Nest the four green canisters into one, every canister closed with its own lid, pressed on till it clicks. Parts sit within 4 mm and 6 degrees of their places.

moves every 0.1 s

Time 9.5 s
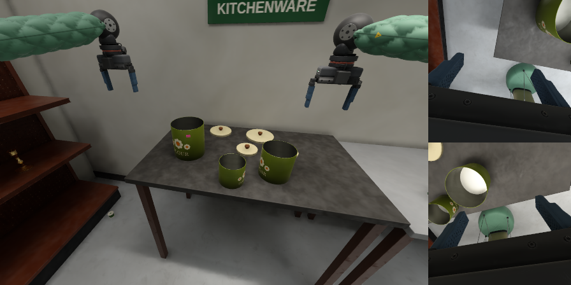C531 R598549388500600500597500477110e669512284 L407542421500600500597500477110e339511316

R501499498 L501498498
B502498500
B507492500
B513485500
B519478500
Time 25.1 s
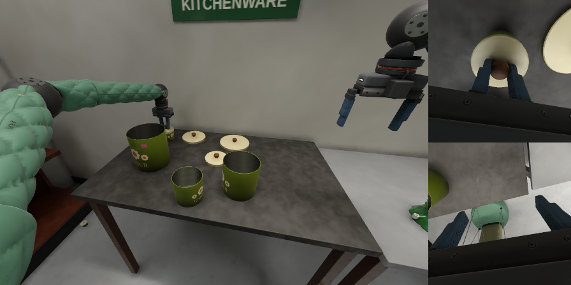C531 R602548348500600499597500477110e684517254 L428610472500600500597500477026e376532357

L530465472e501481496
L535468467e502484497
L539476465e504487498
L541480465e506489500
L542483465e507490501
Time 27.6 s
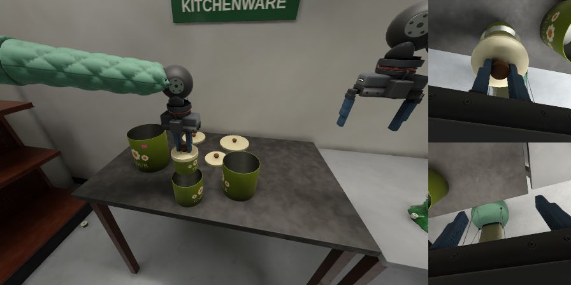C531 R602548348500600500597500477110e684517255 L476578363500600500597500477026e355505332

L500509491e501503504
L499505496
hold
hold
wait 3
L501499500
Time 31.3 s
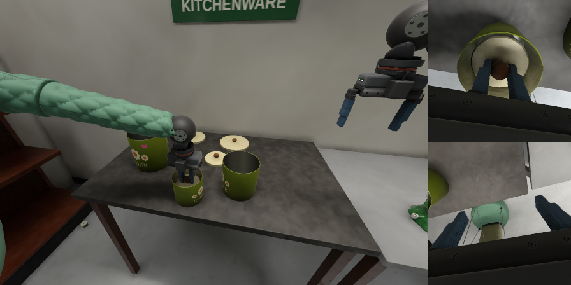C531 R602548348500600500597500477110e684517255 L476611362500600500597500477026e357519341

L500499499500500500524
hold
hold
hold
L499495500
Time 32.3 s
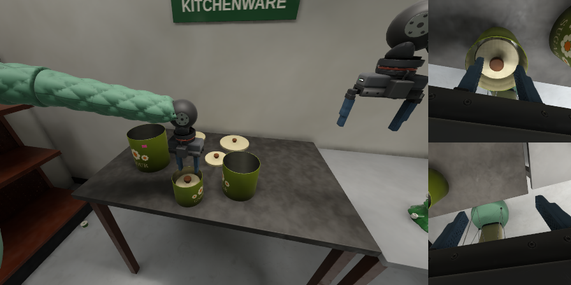C531 R602548348500600500597500477110e684517255 L478599367500600500597500477050e358515340

L516481533e523490515
L519493540e528496521
L521503545e532500525
L522510547e534504526
L521515546e534508526
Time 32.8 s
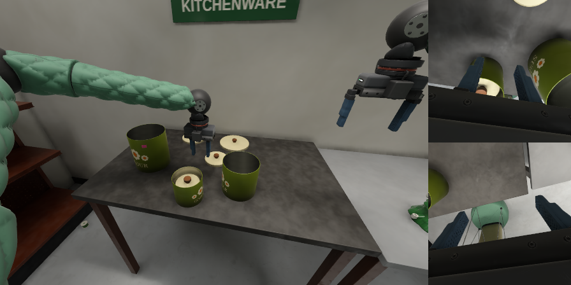C531 R602548348500600500597500477110e684517255 L489598389500600499597500477050e370512348

L521518545e534510526
L520519544e535513526
L520520543e535514525
L519520541e535515523
L517519537e533516521
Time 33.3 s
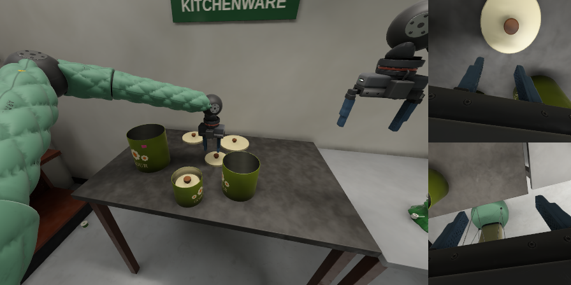C531 R601548348500600500597500477110e683517255 L499609411500600499597500477050e387517360

L514518530e527516517
L510515524e522515514
L507513517e518513511
L504510510501500499500e514511509
L501507504
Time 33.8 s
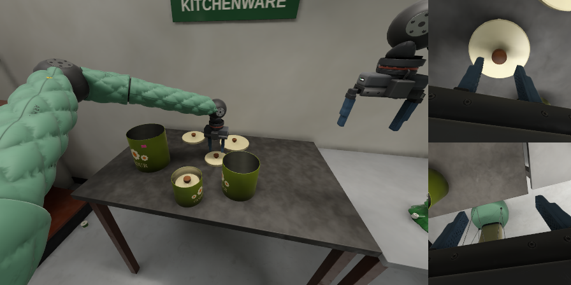C531 R601548348500600500597500477110e683517254 L504617421500600500597500477050e395522365

hold
hold
hold
L499505500
L499513500
L499518499
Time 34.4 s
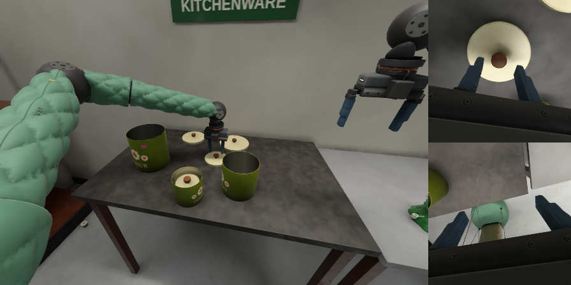C531 R601548348500600500597500477110e683517255 L503619421500600500597500477050e396524366

L499518499
L499514499
L499509499500500500460e509507505
L499504499500500500460
L499501499500500500460
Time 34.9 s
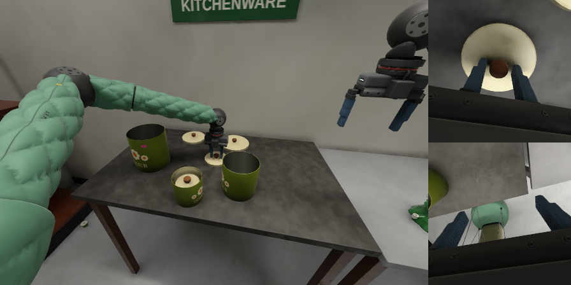C531 R601548348500600500597500477110e683517254 L504626421500600500597500477041e397526367

L498500500500500500470
hold
hold
L499499499
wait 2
L499491499
L498480498
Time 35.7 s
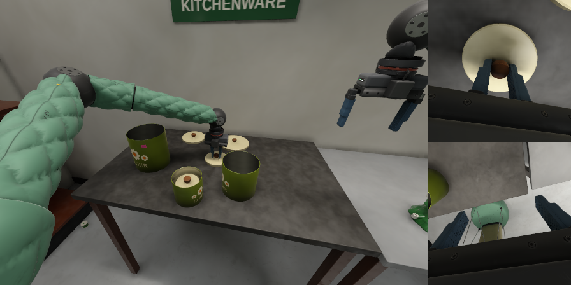C531 R601548348500600500597500477110e683517255 L503626421500600500597500477026e397526367

L497467496
L495459492e496484494
L493453486e492480491
L490452479e487480488
L485457470e481484486
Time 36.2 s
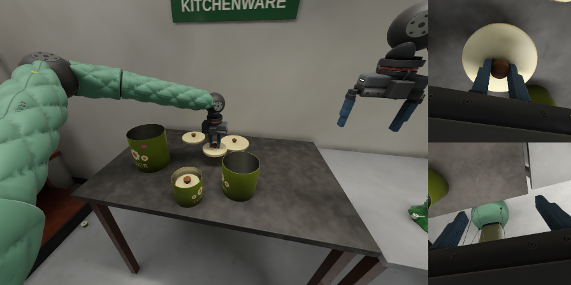C531 R601548348500600500597500477110e683517254 L501606416500600500597500477026e390516361

L482464463e477486484
L479473457e473489482
L477481453e473494482
L475488450e470497481
L476493450e472499482
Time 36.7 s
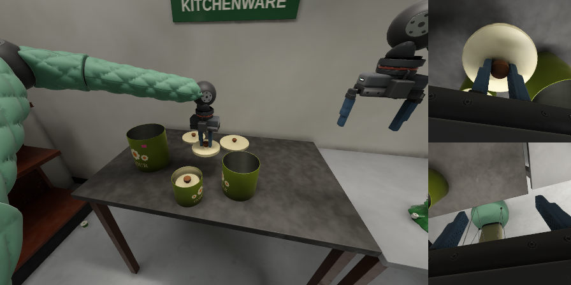C531 R602548348500600500597500477110e684517255 L491593394500600501597500477026e375510350

L476497449e473503483
R499499499 L476499451e473505483
L477500453e474505483
L480501458
L484503466
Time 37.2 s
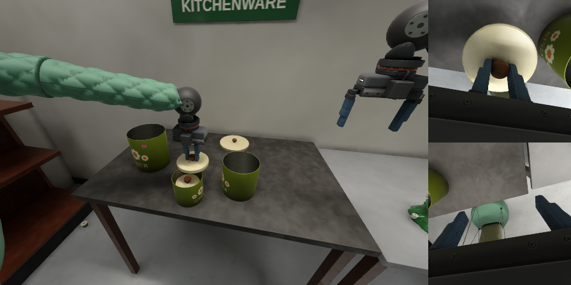C531 R602548348500600500597500477110e684517255 L480593370500600500597500477026e360511340

L487505473
L491506482500500500500
L495506489
hold
hold
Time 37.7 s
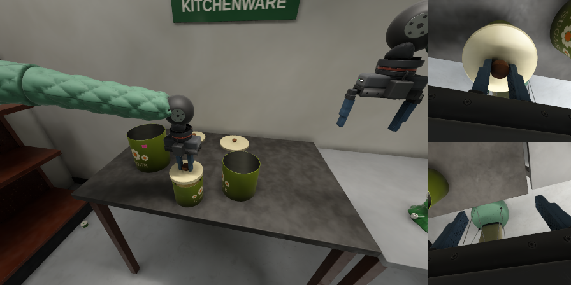C531 R602548348500600500597500477110e684517255 L476596362500600500597500477026e355514337

hold
L500503499
L500507499e506500505
L500509499
L500507499
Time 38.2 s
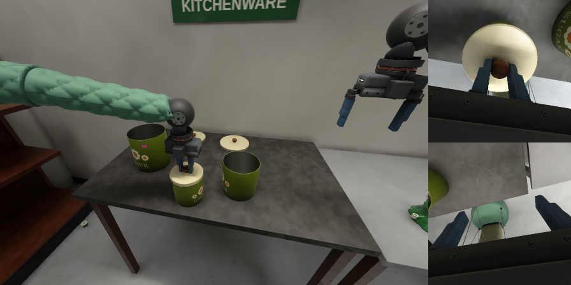C531 R602548348500600500597500477110e684517255 L476598362500600500597500477026e356514337

L500506499
L500506499
L499506499
L499506499
L499506499
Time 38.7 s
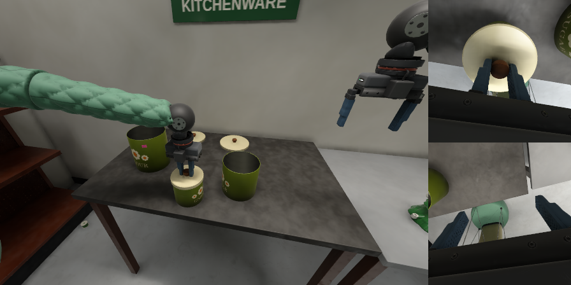C531 R602548348500600500597500477110e684517255 L476602362500600500597500477026e356516338

L500506499
L500508499
L500509499
hold
L499507499
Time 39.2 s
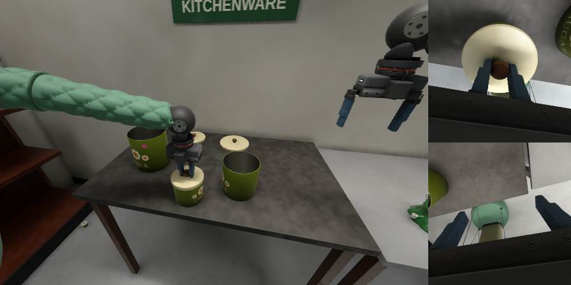C531 R602548349500600500597500477110e684517256 L476603362500600500597500477027e356516340

hold
hold
L499498499
L500488499
L500472499e501489496
L500457498e500483492
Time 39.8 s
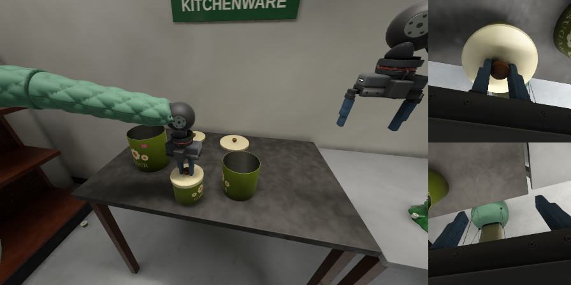C531 R602548348500600500597500477110e684517255 L476599362500600500597500477026e356515337

L499448498e499481490
L500444498e500482491
L502441500e503480492
L505444501e507480495
L513449503e515478501
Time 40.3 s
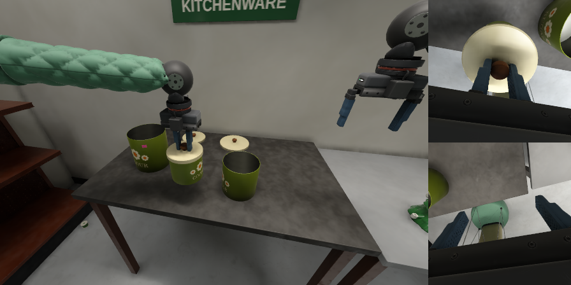C531 R602548348500600500597500477110e684517255 L477572362500600500597500477026e355505332

L522453503e524476507
L533462505e535474515
L543469507e544474520
L549481509e550477524
L552489510e553482526
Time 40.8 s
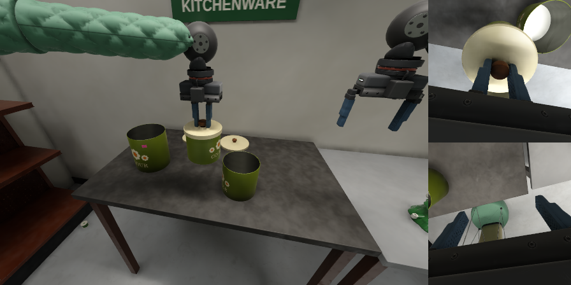C531 R602548348500600500597500477110e684517255 L495554365500600500597500477026e372491338

L552495510e554486526
L551498509e555489525
L546502508e550494522
L540506507e545499520
L530512505e535504517
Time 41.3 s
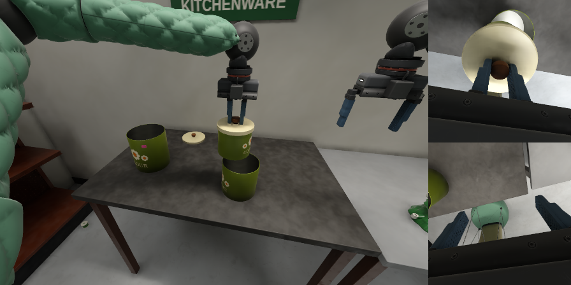C531 R601548348500600500597500477110e683517255 L520555370500600500597500477026e396485348

L520515504e526506515
L509514502e515507511
L503510500
L500505499
L499500499
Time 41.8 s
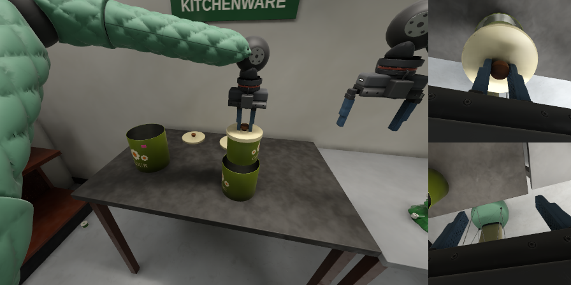C531 R601548348500600500597500477110e683517255 L526562371500600500597500477026e402487351

hold
hold
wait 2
L498498500
L497498499
hold
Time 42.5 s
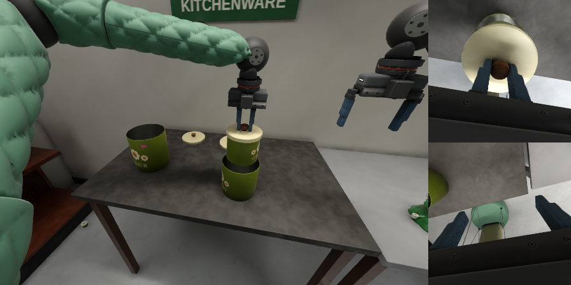C531 R601548348500600500597500477110e683517255 L526562372500600500597500477026e402487351

hold
hold
L499506500
L499516500
L499528500e508513511
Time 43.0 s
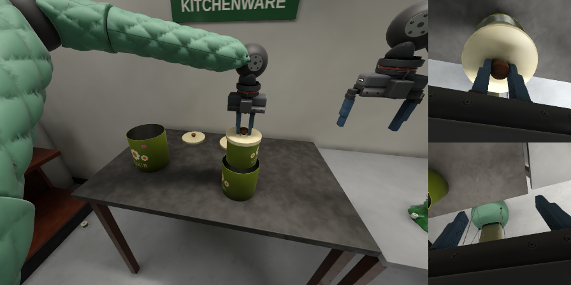C531 R601548348500600500597500477110e683517255 L526567372500600500597500477026e402488352

L499534500e509515512
L499540499e509518514
L499542498e509521515
L498542499e510521515
L498538499e510520514
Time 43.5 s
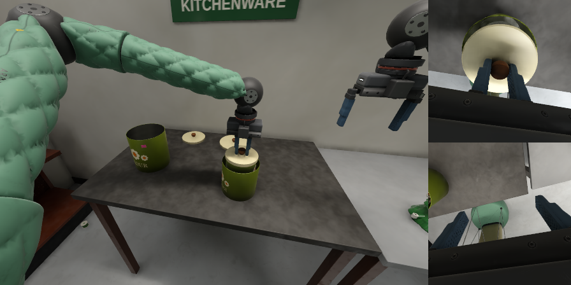C531 R601548348500600500597500477110e683517255 L526588372500600500597500477026e405496357

L498533499e510517512
L499526498e509514510
L499517499
L499511499
L499504499
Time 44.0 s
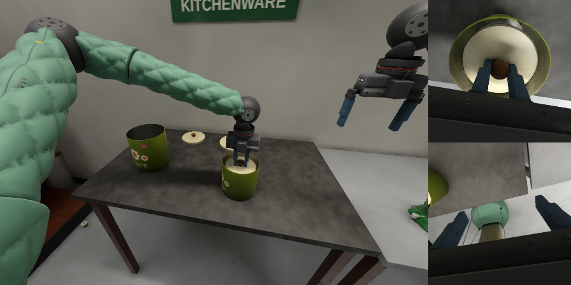C531 R601548348500600500597500477110e683517255 L526600372500600500597500477026e407501361

hold
hold
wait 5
L499499499
L499500499
L499502499
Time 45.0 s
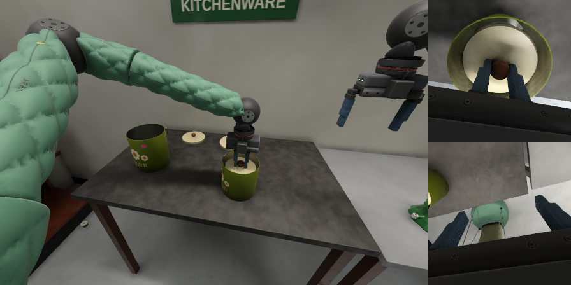C531 R601548348500600500597500477110e683517255 L526601372500600500597500477026e407501361

L499503499
L499503499
L499501499
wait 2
L499500500500500500524
hold
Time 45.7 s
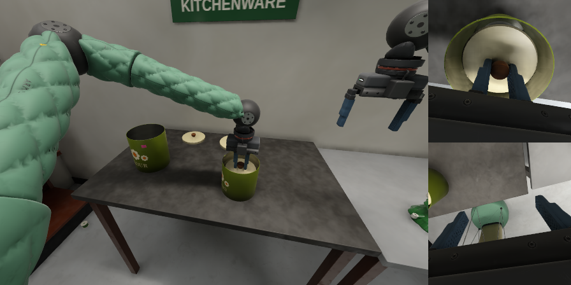C531 R601548348500600500597500477110e683517255 L526602372500600500597500477026e408502362

hold
hold
hold
hold
L498495499
L498487500
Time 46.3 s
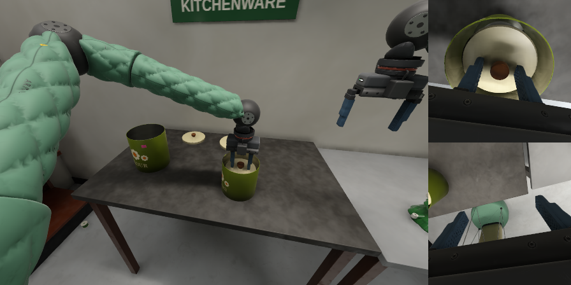C531 R601548348500600500597500477110e683517255 L526602372500600500597500477050e408502362

L496475504
L493466510e493492494
L487465520e489493493
L482471531e487499495
L477482540e485508499
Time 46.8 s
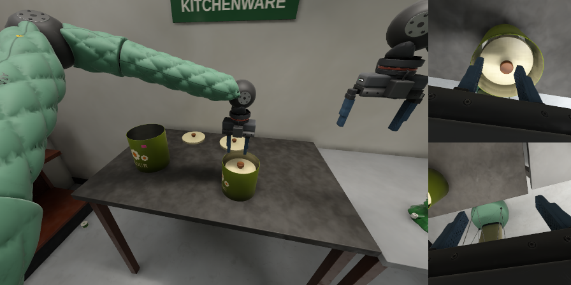C531 R601548348500600500597500477110e683517255 L521588380500600500597500477050e401498358

L474492546e487513502
L472501549e488516504
L472507549e491518505
L471510548e494519506
L472513548e496521508
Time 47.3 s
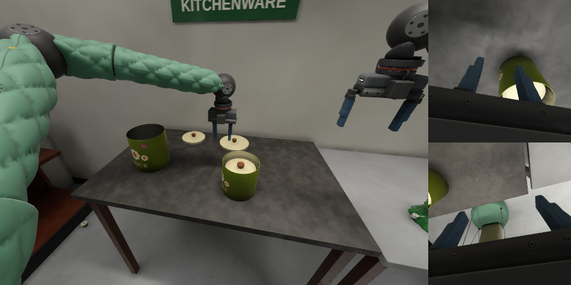C531 R601548348500600500597500477110e683517255 L508589405500600500597500477050e393505358

L472514548e499521509
L472515549e500521509
L472516548e503521510
L473515548e505520510
L473515546e508520511
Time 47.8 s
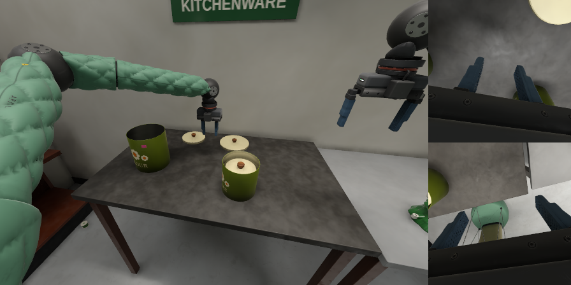C531 R601548348500600500597500477110e684517255 L494597430500600499597500477050e391514360

L473514547e510522512
L473515548e513522513
L473515548e514523513
L474515547e517522513
L473516548e520526515
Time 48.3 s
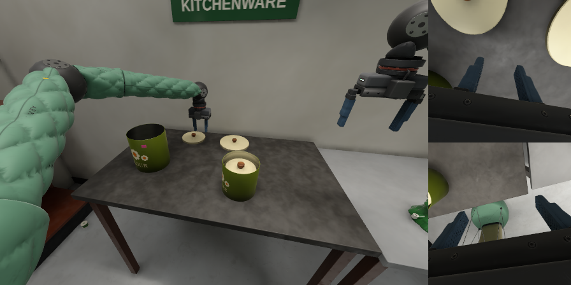C531 R601548348500600500597500477110e684517254 L481605455500600499597500477050e394523365

L475516544e522526515
L476516540e524525515
L480515535
L484514528
L490512518
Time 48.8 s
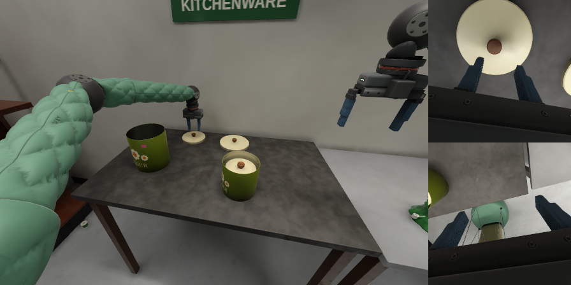C531 R601548347500600500597500477110e684517254 L470614474500600499597500477050e401532369

L493509512
L496506506
hold
L499499499
hold
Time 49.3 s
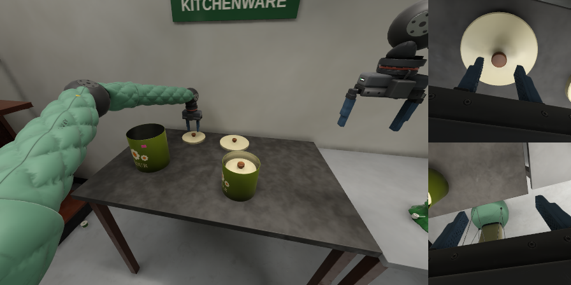C531 R601548347500600500597500477110e684517254 L468617478500600500597500477050e403535371

hold
L499505499
L498512499
L498517499e512515506
L499517499e513513506
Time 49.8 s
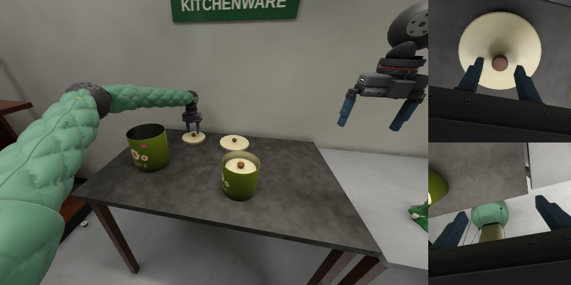C531 R601548347500600500597500477110e684517254 L468621478500600500597500477050e403537371

L500513499
L499508498500500500460
L499504498500500500460
L499501499500500500460
L500500499500500500463
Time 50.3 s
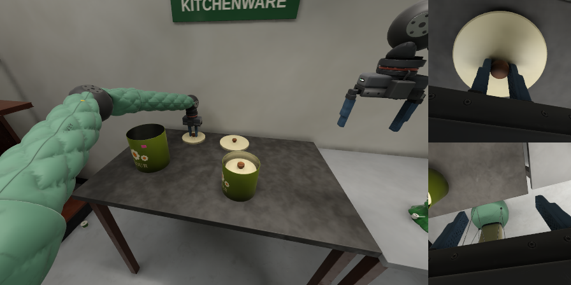C531 R601548347500600500597500477110e684517254 L468627478500600500597500477027e404539372

hold
hold
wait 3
L499490499
L500480498
L501467495
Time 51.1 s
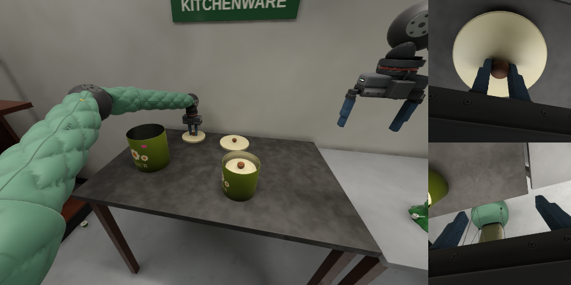C531 R601548347500600500597500477110e684517254 L468625478500600500597500477027e403538371

L503458491e504485498
L507452484e502478496
L511451478e500478495
L516455470e497479494
L518462464e496481493
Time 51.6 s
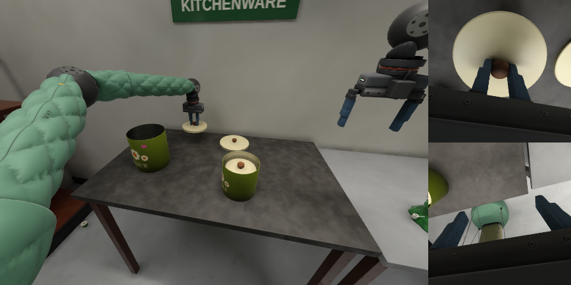C531 R601548347500600500597500477110e684517254 L472602469500600500597500477027e398525367

L521468459e495483493
L523473456e495485493
L525480453e497486494
L525484451e498488495
L525488451e499491496
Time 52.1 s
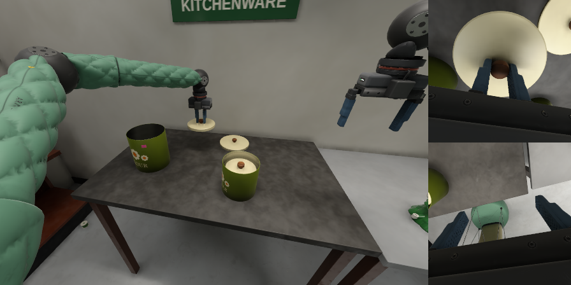C531 R601548348500600500597500477110e684517254 L483590449500600501597501477027e392514361

L526490451e501492497
L526491451e504492498
L527491450e506491499
L526491451e506491499
L526491450e508491500
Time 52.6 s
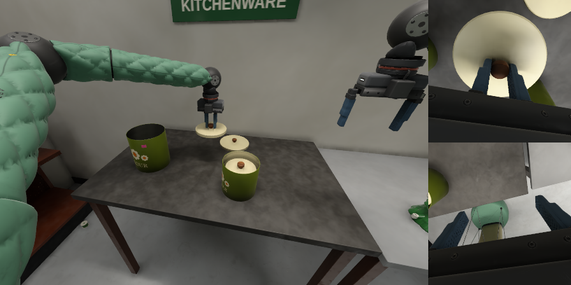C531 R601548348500600500597500477110e683517255 L498585422500600500597500477027e391507357

L526492449e510491500
L526491450e512491501
L526492450e514490501
L525492451e517490502
L525494451e517491502
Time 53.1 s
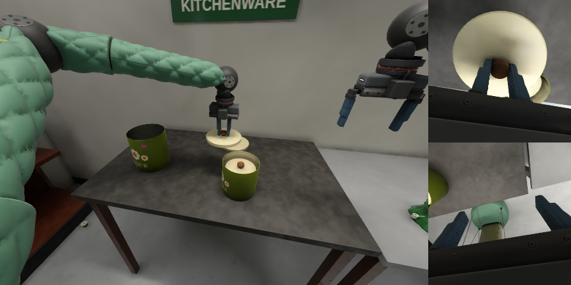C531 R601548348500600500597500477110e683517255 L512581397500600500597500477027e395500356

L525496451e519491503
L523499454e520493504
L520501461e520495505
L516507468e518499506
L511510476
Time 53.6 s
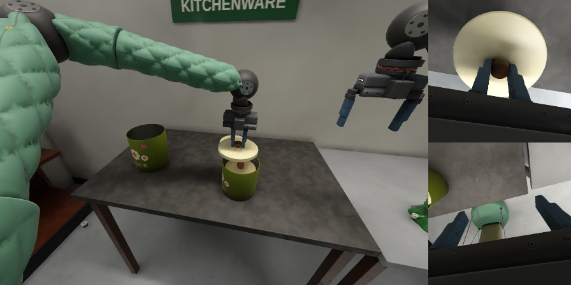C531 R601548348500600500597500477110e683517255 L523582376500600500597500477027e403494356

L506511485
L502509492
L500505497
hold
hold
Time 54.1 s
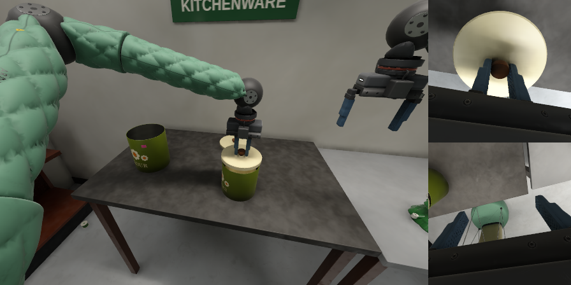C531 R601548348500600500597500477110e683517255 L526587372500600500597500477027e405495357

hold
L500503499
L500507499
L499509499
L499508499
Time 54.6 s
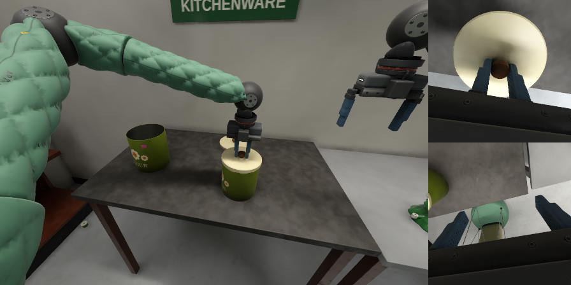C531 R601548348500600500597500477110e683517255 L526590372500600500597500477027e405497358

L499507499
L499506499
L499505499
L499505499e505504504
L499506499e505504504
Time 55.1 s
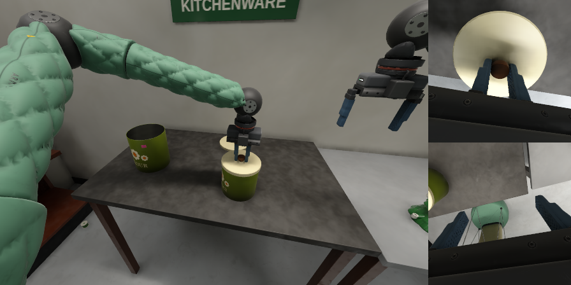C531 R601548348500600500597500477110e683517255 L526593371500600500597500477027e406498359

L499507499
L499509499
L499511499
hold
hold
hold
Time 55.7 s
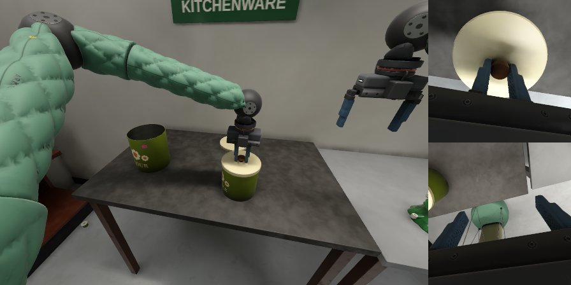C531 R602549348500600500597500477110e683517256 L526594372500600500597500477027e407499360

L499500499
L499489499
L499472499e498492495
L498455499e495484490
L495444499501500499500e492482488
